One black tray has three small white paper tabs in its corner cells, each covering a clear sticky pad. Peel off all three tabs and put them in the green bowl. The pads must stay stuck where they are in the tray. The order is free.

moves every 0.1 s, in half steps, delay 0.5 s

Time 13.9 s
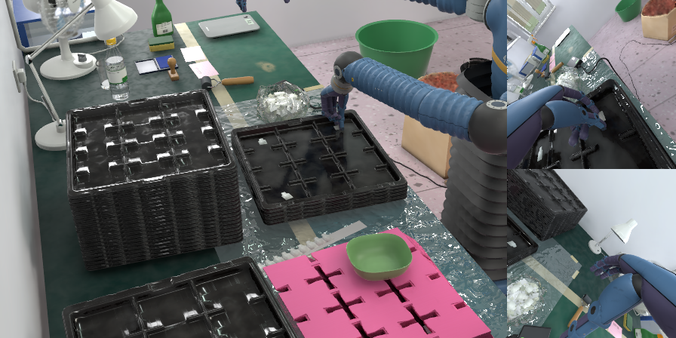C534 R493708770500600500404500470116t515473639i523611642m506611642r489612637e564719871 L543778701504599490542490410000t523446643i523428643m505476601r492479590e617714583

Lt501493498i499505498
Lt501495499i499507499
Lt501498500i499509499
hold
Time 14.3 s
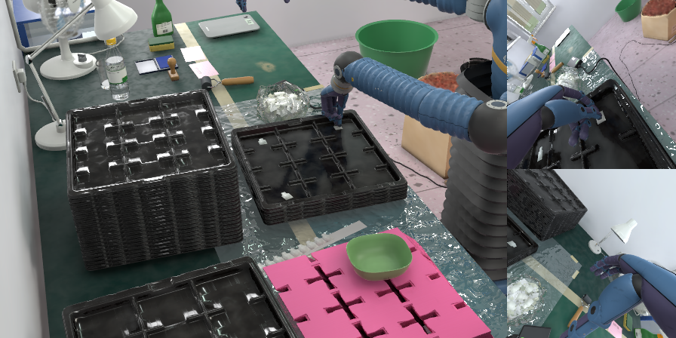C534 R493708770500600500404500471116t515473639i523611642m506611642r489611637e564719871 L543777701504599490542490410000t524439640i523426642m505476601r492479590e617714583

hold
hold
L503494497502500499500
L503488492503500501500
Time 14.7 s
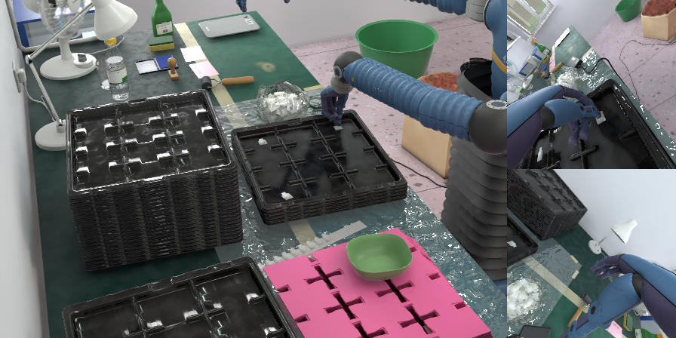C534 R493708770500600500404500471116t515473639i523611642m506611642r489612637e564719871 L543778701504599490542490410000t524438640i523426642m505476601r492479590e617714583

L505484487
L506482484503500501500
L507482482503500503500
L507482482505500502500
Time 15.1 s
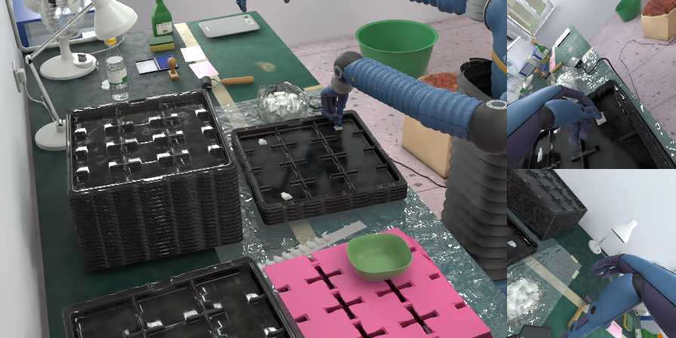C534 R493708770500600500404500471116t515473639i523611642m506611642r489612637e564719871 L543777701504600491542490410000t524440641i523428642m505476601r492479590e617714583

L506476484
L505470487
L505462491
L504460494
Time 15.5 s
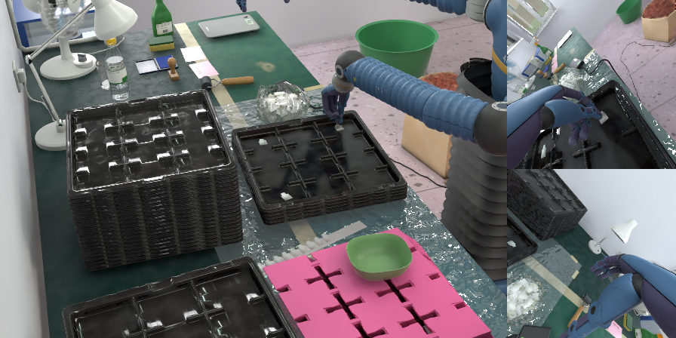C534 R493708770500600500404500471116t515473639i523611642m506611642r489612637e564719871 L543774698503600493542492409000t524440641i522429642m505476601r492479590e620714580

L503468497
L503480497
hold
L502494499
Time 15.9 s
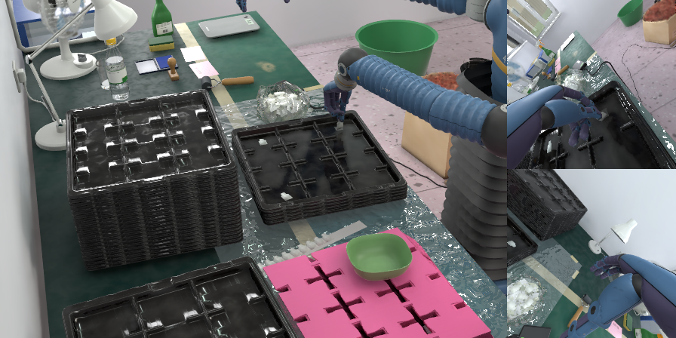C534 R493708770500600500404500471116t515473639i523611642m506611642r489612637e564719871 L544769696503600494542494409000t524440641i522429642m505476601r492479590e623713578

hold
hold
hold
L502482486e507492495
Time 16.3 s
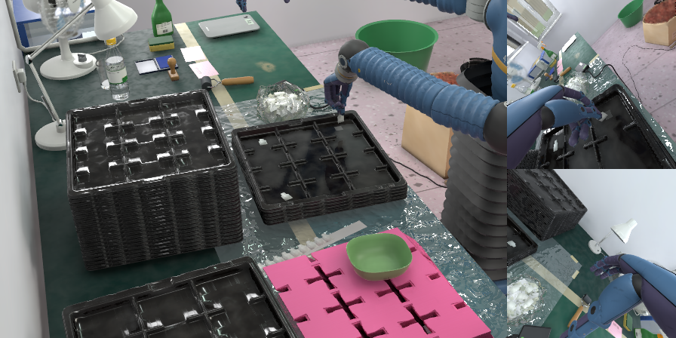C534 R493708770500600500404500471116t515473639i523611642m506611642r489612637e564719871 L544765695503600494542494409000t524440641i522429642m505476601r492479590e623711578

L504466470
L505454447500496500500
L506454430500492500500
L507454412500488500500e557490460
L508458400501484502500e563492459
L510462393501480502500e572496455
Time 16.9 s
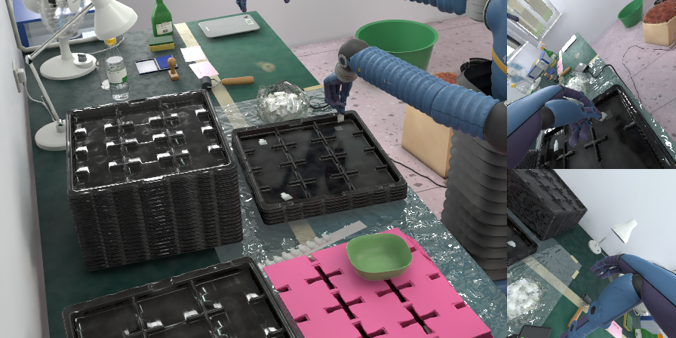C534 R493708770500600500404500471116t515473639i523611642m506611642r489612637e564719871 L544763694503600494542494409000t524440641i522429642m505476601r492479590e625709576

L511470392500478500500e573498457
L512476390500476500500e574498461
L512480390500474500500
L512476388501472502500
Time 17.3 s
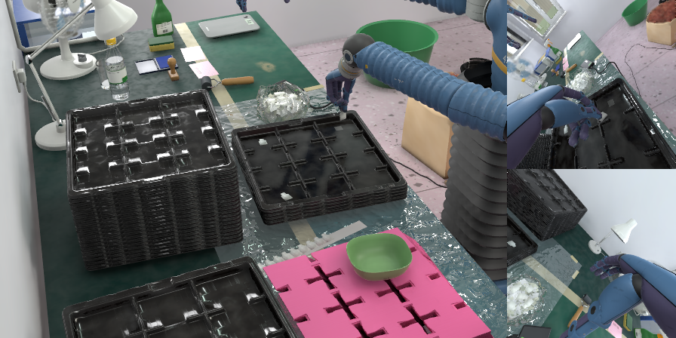C534 R493708770500600500404500471116t515473639i523611642m506611642r489612637e564719871 L545754678503600495548494412000t524440641i522429642m505476601r492479590e638707568

L514486389501470502500
L512488388499470503500e567504475
L510488389498468501500e565500478
L512488388500468500500e562504481
